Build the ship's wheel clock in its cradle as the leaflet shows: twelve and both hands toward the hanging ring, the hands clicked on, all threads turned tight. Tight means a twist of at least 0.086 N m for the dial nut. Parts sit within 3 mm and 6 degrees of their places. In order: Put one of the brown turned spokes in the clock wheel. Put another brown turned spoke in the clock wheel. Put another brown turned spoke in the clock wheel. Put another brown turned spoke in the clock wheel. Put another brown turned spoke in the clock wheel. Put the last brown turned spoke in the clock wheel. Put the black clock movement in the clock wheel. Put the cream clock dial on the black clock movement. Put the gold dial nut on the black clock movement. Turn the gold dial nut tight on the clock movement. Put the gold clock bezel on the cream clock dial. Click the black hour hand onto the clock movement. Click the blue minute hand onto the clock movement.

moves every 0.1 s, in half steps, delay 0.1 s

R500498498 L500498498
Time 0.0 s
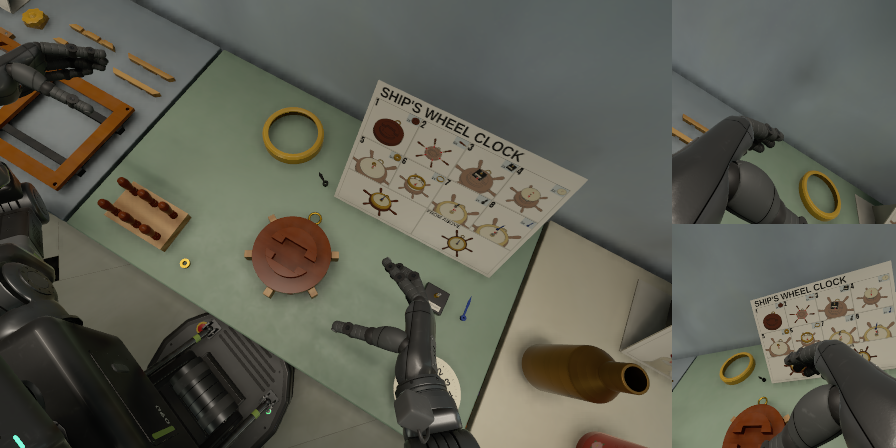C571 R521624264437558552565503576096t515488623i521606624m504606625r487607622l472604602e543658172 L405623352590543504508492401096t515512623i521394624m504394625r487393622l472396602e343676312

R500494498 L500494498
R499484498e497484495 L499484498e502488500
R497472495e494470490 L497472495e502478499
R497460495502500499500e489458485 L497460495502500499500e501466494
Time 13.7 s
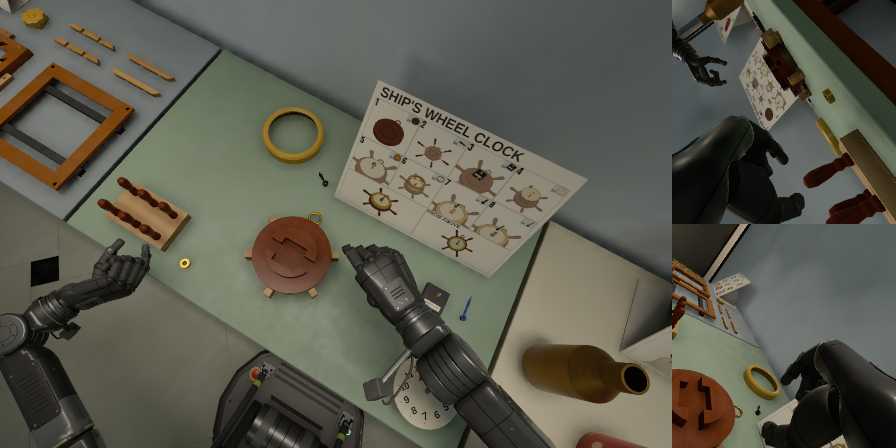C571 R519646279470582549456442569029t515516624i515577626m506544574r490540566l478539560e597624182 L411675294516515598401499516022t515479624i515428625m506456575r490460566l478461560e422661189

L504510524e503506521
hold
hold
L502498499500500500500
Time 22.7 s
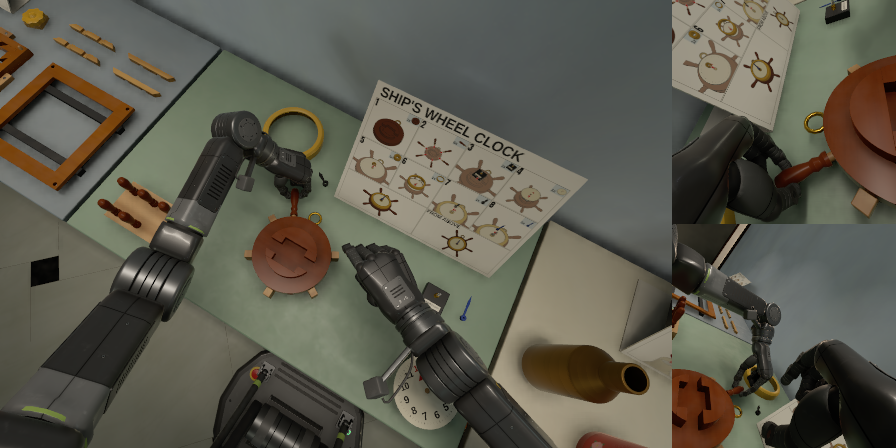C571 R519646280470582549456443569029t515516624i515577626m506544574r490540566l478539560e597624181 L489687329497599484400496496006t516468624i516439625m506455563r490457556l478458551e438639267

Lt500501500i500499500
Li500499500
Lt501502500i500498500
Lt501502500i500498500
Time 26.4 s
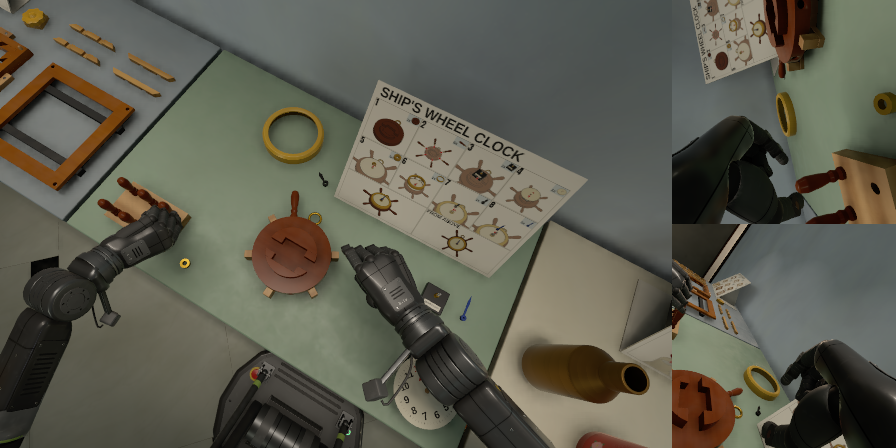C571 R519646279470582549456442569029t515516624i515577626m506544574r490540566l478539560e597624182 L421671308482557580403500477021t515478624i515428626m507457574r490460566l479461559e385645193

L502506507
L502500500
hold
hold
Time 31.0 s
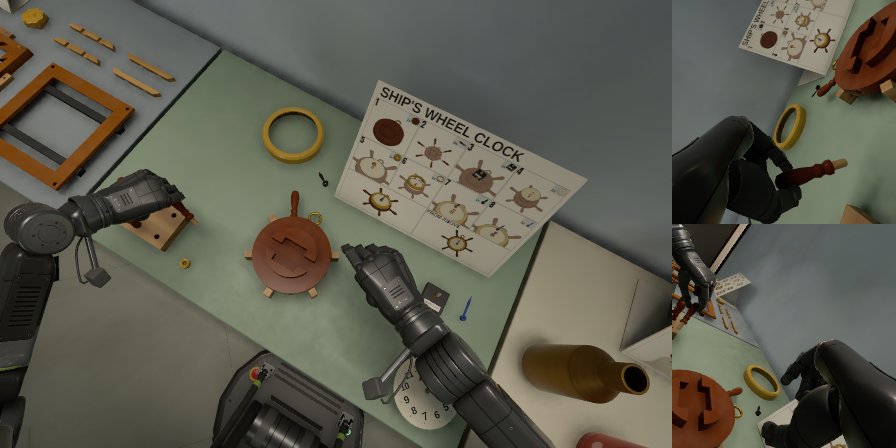C571 R519646280470582549456443569029t515516624i515577626m506544574r490540566l478539560e597624182 L430665315514591539414531459007t516470624i516441625m507455563r490457556l478458551e384646217

L522516501476492473500
L524518504476490473500
L524522504475490475500
L524522502475490475500
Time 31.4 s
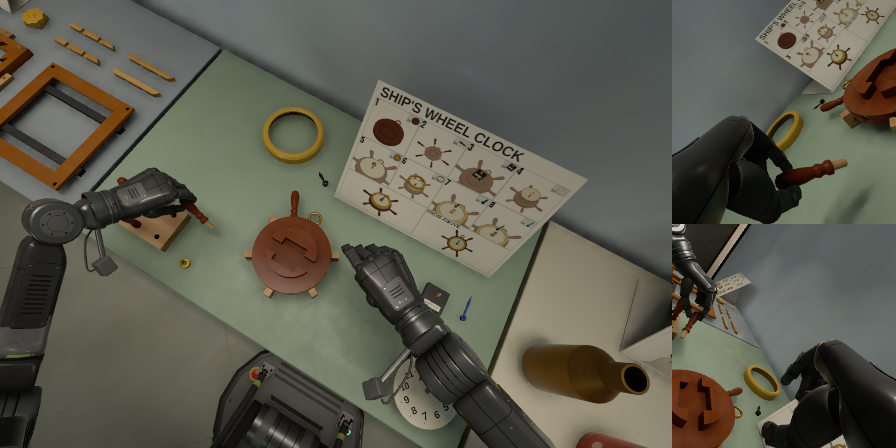C571 R519646280470582549456443569029t515516624i515577626m506544574r490540566l478539560e597624182 L436670316532592522425538446007t516470624i516441625m507455563r490457556l478458551e388648220

L524526502476490473500
L526530502476490473500
L526532502478490474500
L526536502478488474500
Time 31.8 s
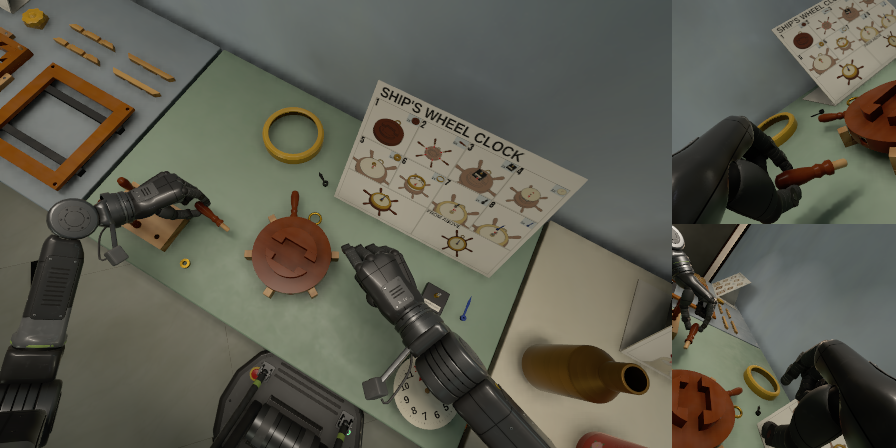C571 R519646280470582549456443569029t515516624i515577626m506544574r490540566l478539560e597624182 L442677316549587509438541433007t516470624i516441625m507455563r490457556l478458551e394652221

L528538503477486476500
L529540501477488476500
L529538499479490478500
L527532499484490482500
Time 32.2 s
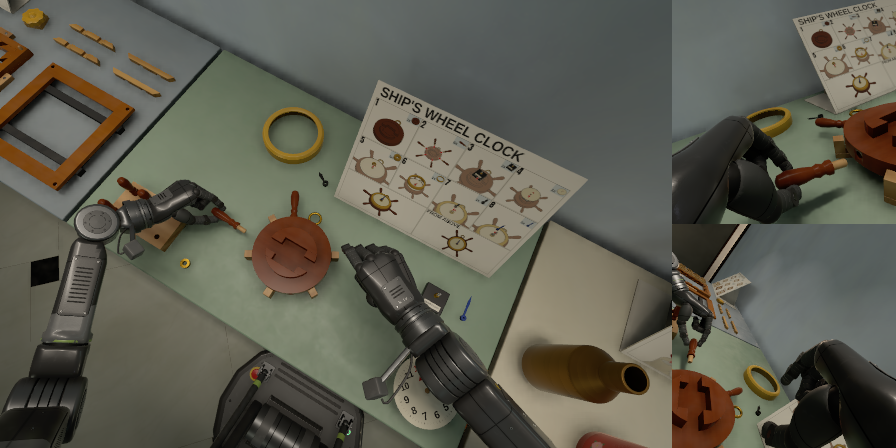C571 R519646280470582549456443569029t515516624i515577626m506544574r490540566l478539560e597624182 L448685316563578500451539422007t516470624i516441625m507455563r490457556l478458551e401655222

L524520494492494490500
L519508490
hold
L503498497
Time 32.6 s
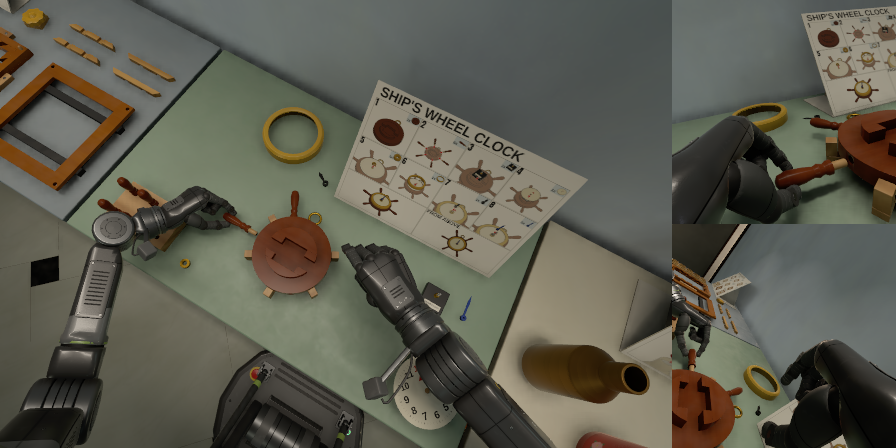C571 R519646280470582549456443569029t515516624i515577626m506544574r490540566l478539560e597624182 L452687315565576499454539420007t516470624i516441625m507455563r490457556l478458551e404657221

hold
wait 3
L500498498498500500500
hold
L500498498500500500500
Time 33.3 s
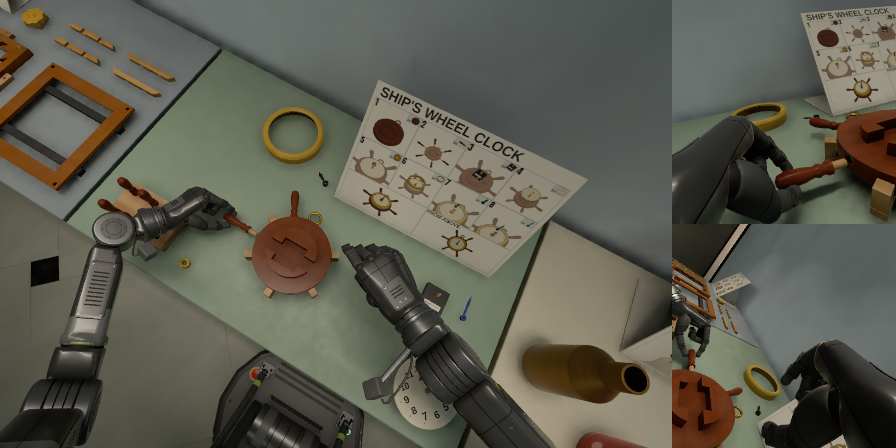C571 R519646280470582549456443569029t515516624i515577626m506544574r490540566l478539560e597624182 L451687315565576499454538420007t516470624i516441625m507455563r490457556l478458551e404657221

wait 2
L504498499
L506498500
L509498498499500498500
L509498496
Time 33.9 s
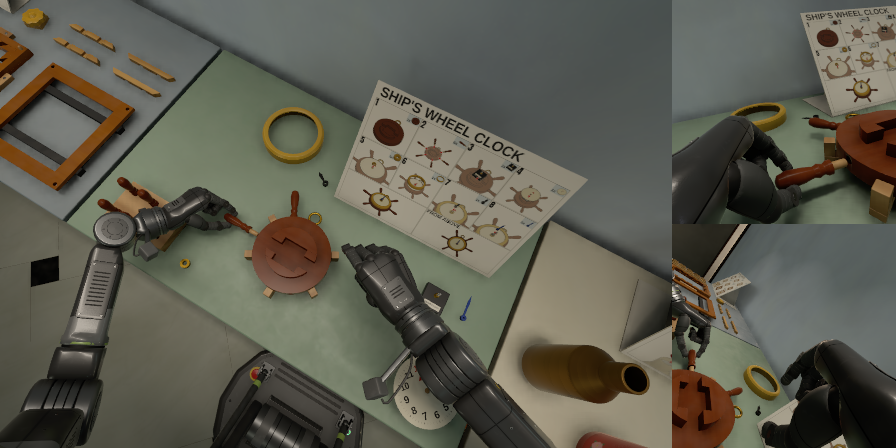C571 R519646280470582549456443569029t515516624i515577626m506544574r490540566l478539560e597624182 L453687314566575498454538420007t516470624i516441625m507455563r490457556l478458551e404657221

L512498493500500500500
L513498491
L510498494
L505498497t503488497i501511497
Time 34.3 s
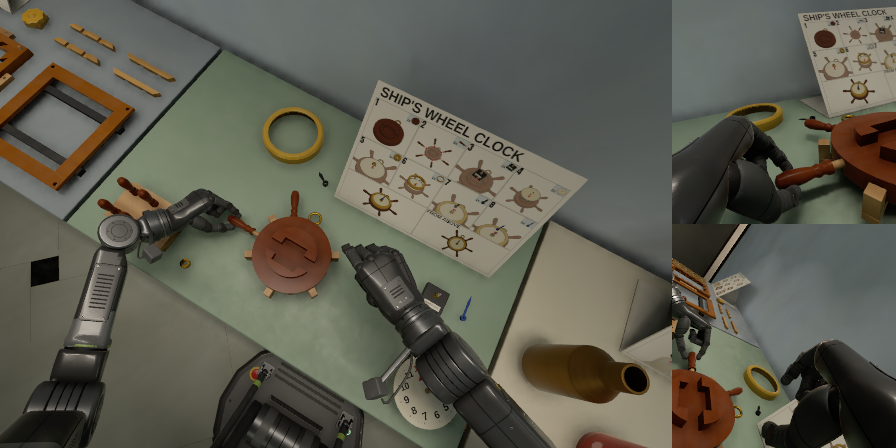C571 R519646280470582549456443569029t515516624i515577626m506544574r490540566l478539560e597624182 L454687313566575499454538420007t516470624i516441626m507455563r490457556l478458551e405657220

hold
hold
L507498496
L514498493
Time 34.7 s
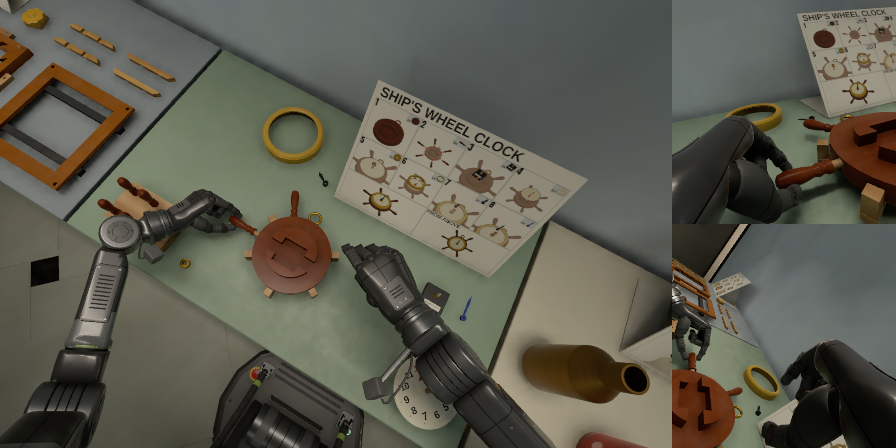C571 R519646280470582549456443569029t515516624i515577626m506544574r490540566l478539560e597624182 L455687313566575499454538420007t516470624i516440626m507456563r490457556l478458551e405657219

L517498490
L515498491t501491498i501509497
L510498494t500497499i500503499
Lt500501500i500499500
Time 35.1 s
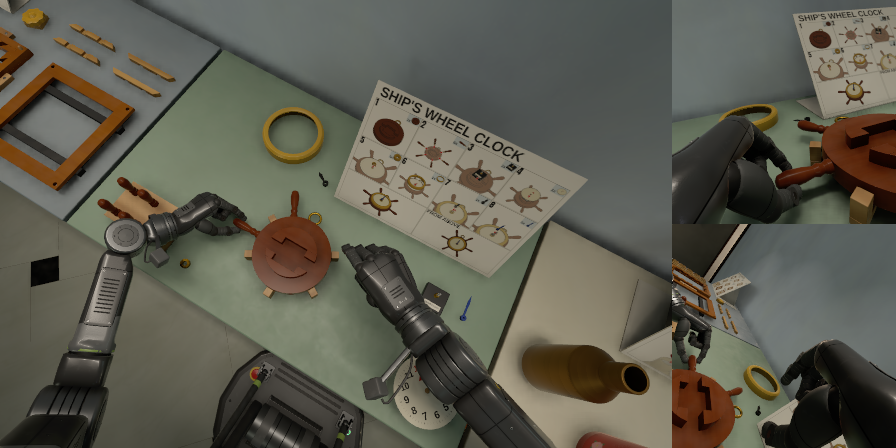C571 R519646280470582549456443569029t515516624i515577626m506544574r490540566l478539560e597624182 L457687312566575499454538420007t516470624i515440626m507456563r490457556l478458551e406658218

Lt500501500i500499500
Lt501502500i500498500
Lt501502500i500498500
Lt500505500i499493500m500500502r500501501l500501501
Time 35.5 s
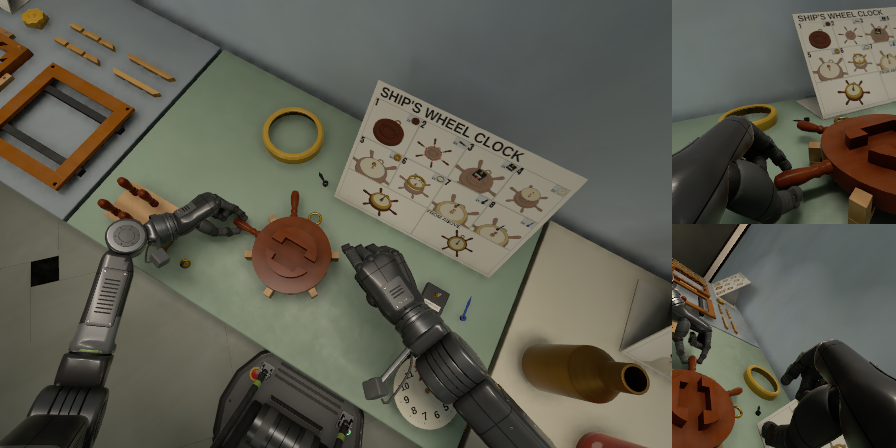C571 R519646280470582549456443569029t515516624i515577626m506544574r490540566l478539560e597624182 L458687312566575499454538420011t517472624i515438626m507456563r490457556l478458551e406658218

Lt499504500m500503504r500500503l500500503
Lt499501500i500496499m500501507r500501504l500501503
Lm500500504r500503504l501502506
Lm500500503r500502505
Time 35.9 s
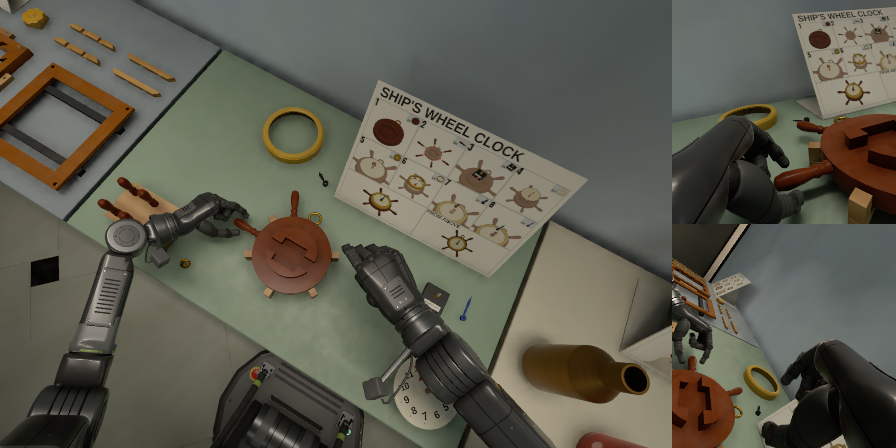C571 R519646280470582549456443569029t515516624i515577626m506544574r490540566l478539560e597624182 L458687312566575499454538420016t516475624i515432625m507457569r490460561l478461556e406658218

Lt499499500m499500502r500501505l500500503
Ll500500502
Lm500500502r500500502
Lm500500502r500500501
L497492497t500504500i500497500m500500502r500500501
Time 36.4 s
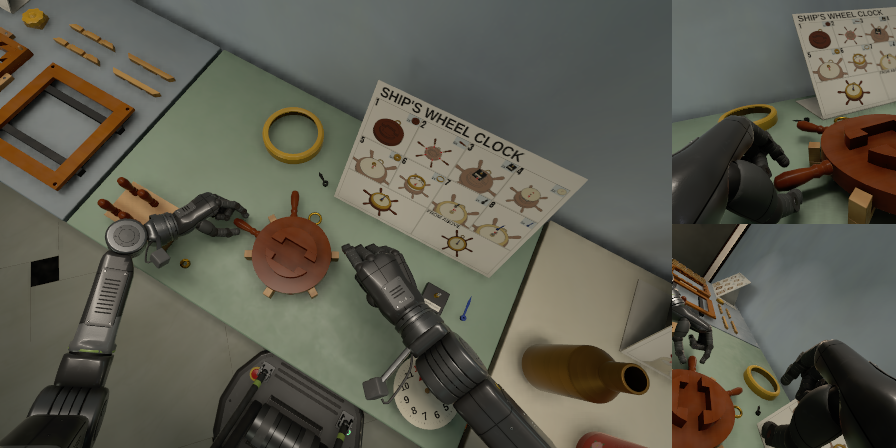C571 R519646280470582549456443569029t515516624i515577626m506544574r490540566l478539560e597624182 L458687312566575499454538420015t515474624i515432625m506457571r490460565l478461559e406658218

L475466494503496503500i500496500m500500502e487498484
L453444488511494507500m500499502
L460452478517490513500
L479472470524486518500
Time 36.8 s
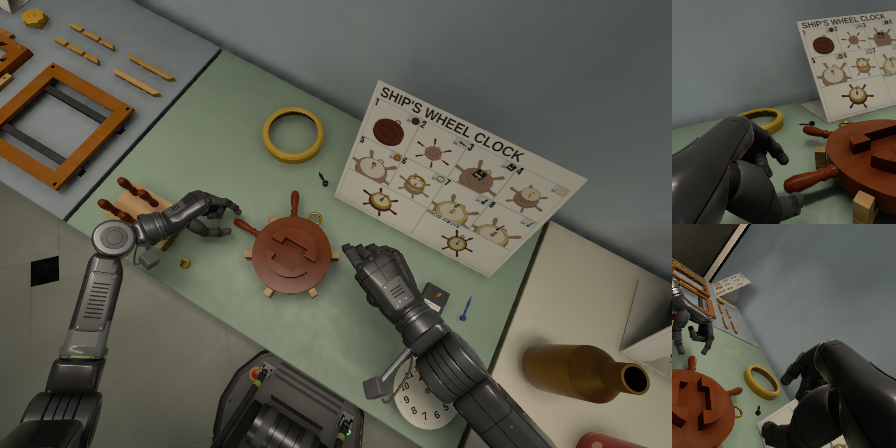C571 R519646280470582549456443569029t515516624i515577626m506544574r490540566l478539560e597624182 L451680310563578505455541420021t515478624i515428625m506457574r490460566l478461559e402657212

L492484465528484521500
L492486465530484522500
L492486467528484521500e510496428
L491488471527486523500e494486435
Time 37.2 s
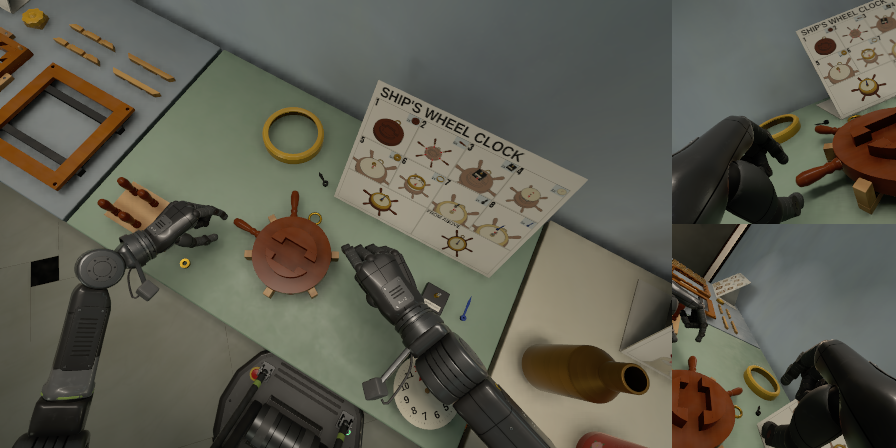C571 R519646279470582549456443569029t515516624i515577626m506544574r490540566l478539560e597624182 L448676303546583530458551425021t515478624i515428625m506457574r490460566l478461559e403657196

L488490472527486525500e488482439
L488490472527486525500e484478440
L488490472527486525500e482474446
L488490474525488525500e485474451
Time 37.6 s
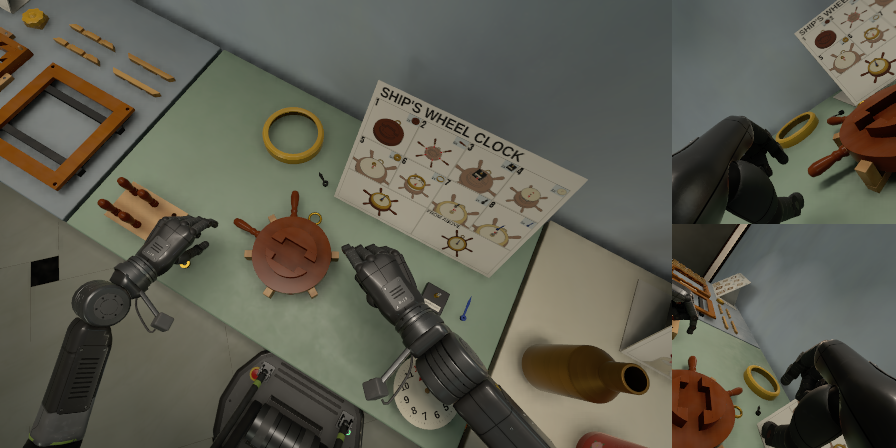C571 R519646279470582549456443569029t515516624i515577626m506544574r490540566l478539560e597624182 L444674298526582551455557431021t515478624i515428625m506457574r490460566l478461559e400652184

L485492476524488527500e499480452
L483492479524488529500e518488451
L482492481524490529500e530494454
L481494485521490530500e533494457
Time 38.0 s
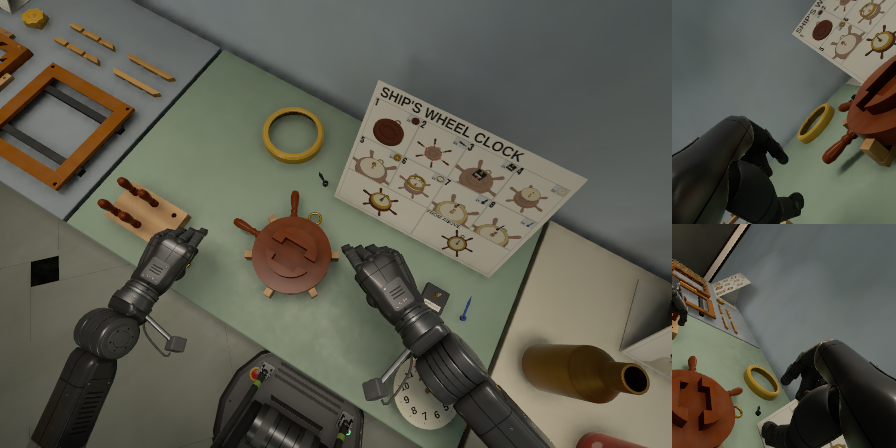C571 R519646279470582549456443569029t515516624i515577626m506544574r490540566l478539560e597624182 L440673294508576564450559437021t515478624i515428625m506457574r490460566l478461559e403649173

L479496486521490532500e531494465
L476496490518492533500e529494468
L473498493516492535500
L470498497514492534500
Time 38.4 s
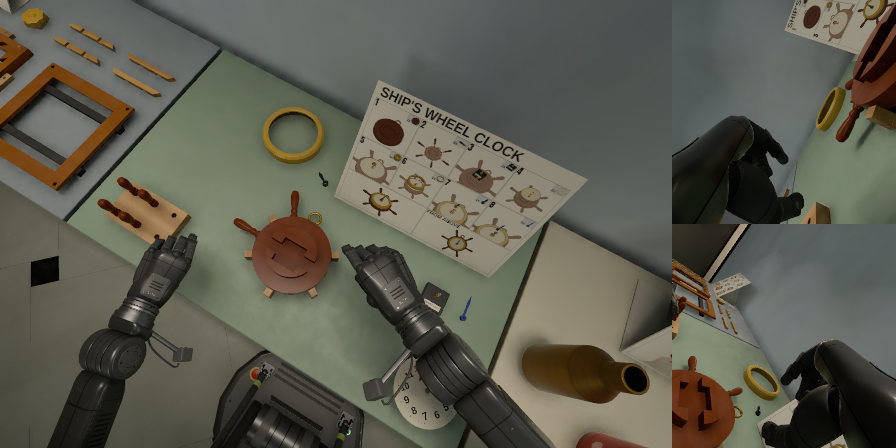C571 R519646279470582549456442569029t515516624i515577626m506544574r490540566l478539560e597624182 L433671292484563576439553442021t515478624i515428625m506457574r490460566l478461559e409648167

L469498499514492534500
L467498502512494536500e508498492
L464500505507494537500e500500500
L460502511505494538500e499502506
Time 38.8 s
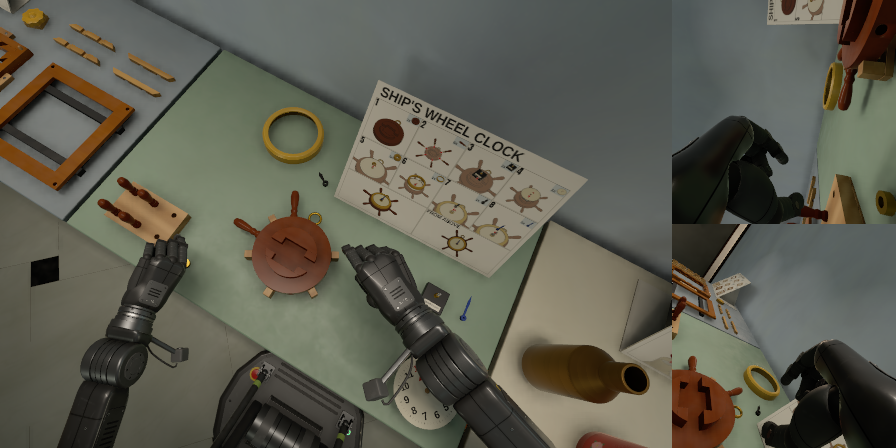C571 R519646279470582549456442569029t515516624i515577626m506544574r490540566l478539560e597624182 L426670292467551579430543443021t515478624i515428625m506457574r490460566l478461559e411648165

L459502515502494540500e498504510
L461502517499496539500
L458504520497496538500
L457506524495496538500
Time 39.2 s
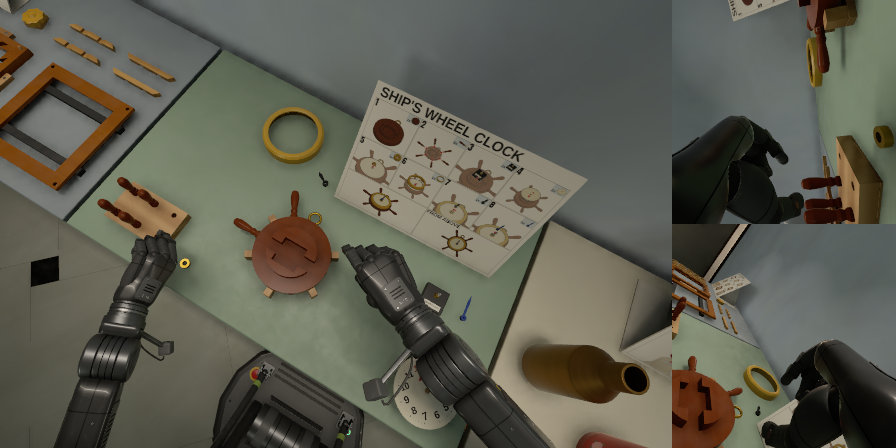C571 R519646279470582549456442569029t515516624i515577626m506544574r490540566l478539560e597624182 L415671295450537578422519440021t515478624i515428625m506457574r490460566l478461559e410649168

L458508529494496533500
L459510531493496527500
L466516531494498517500
L474518529
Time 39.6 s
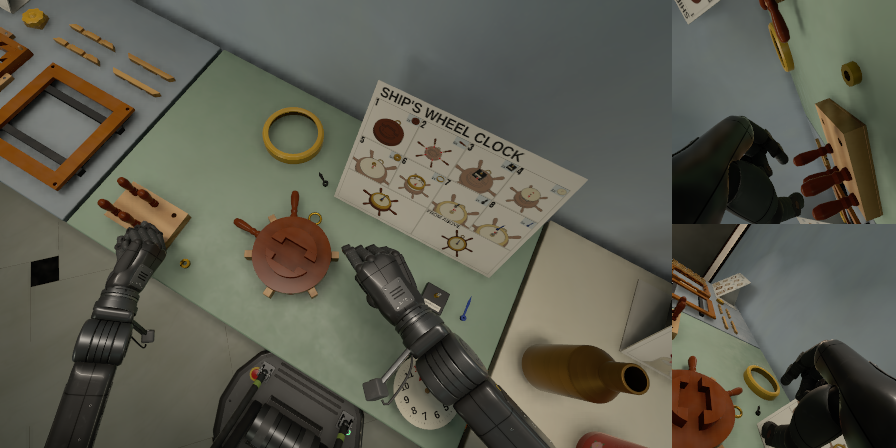C571 R519646279470582549456442569029t515516624i515577626m506544574r490540566l478539560e597624182 L406673302441530575421500438021t515478624i515428625m506457574r490460566l478461559e406651175

L485512517
L496502507
hold
hold
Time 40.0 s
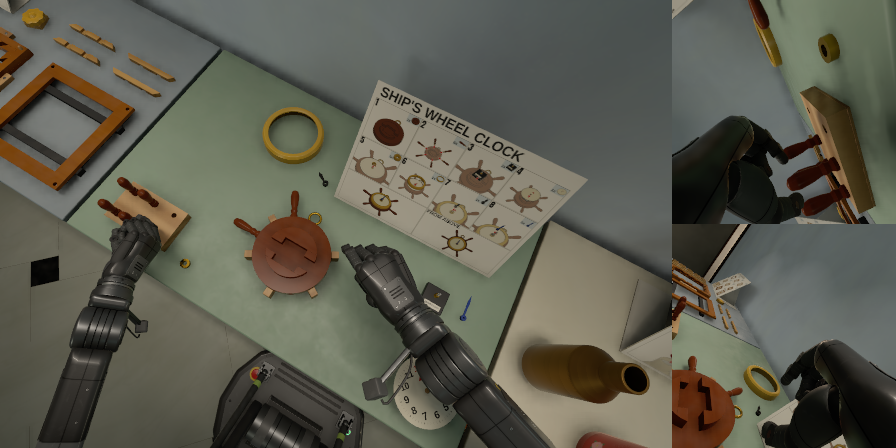C571 R519646279470582549456443569029t515516624i515577626m506544574r490540566l478539560e597624182 L404675304441530575421500438021t515478624i515428625m506457574r490460566l478461559e404651177

hold
hold
L502500500
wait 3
L495504511
L488508522502500500500
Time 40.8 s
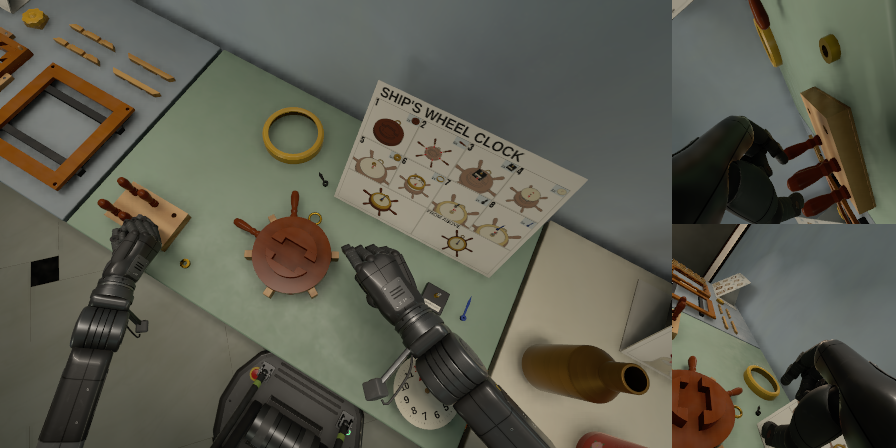C571 R519646279470582549456442569029t515516624i515577626m506544574r490540566l478539560e597624182 L404675305441530575421500438021t515478624i515428625m506457574r490460566l478461559e404652178

L484508525
L484508523
L492504515
L499502504
